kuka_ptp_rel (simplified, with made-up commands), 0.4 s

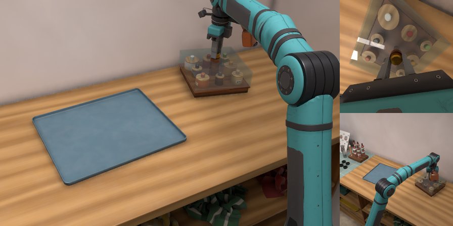R joints -6 21 72 0 87 134, 862 88 126, 0 0 -100, 79 -61 0, 31. Base. Camera -353 460 748, 80 -13 -59, -13 -99 4

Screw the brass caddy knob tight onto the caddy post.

PTP_REL {A1 -0.04, A2 0.14, A3 -0.18, A4 0.02, A5 0.20, A6 0.17}
GRIP(44.1)
